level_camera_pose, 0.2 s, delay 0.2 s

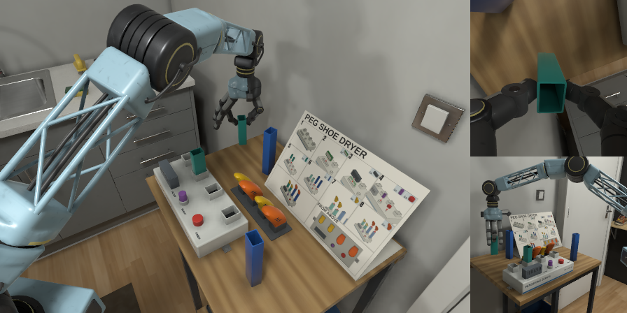R 11 577 902, -7 100 -2, -99 -7 -10, 22, tips 0 -23 174, 30 96 176, 0 23 177, -30 97 176. Base. Camera 753, -2 64 77, 100 3 0
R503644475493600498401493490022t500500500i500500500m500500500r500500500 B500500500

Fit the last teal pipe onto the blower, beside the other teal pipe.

R495627471491600499402491519007t500537479i500498500m500443462r500499500
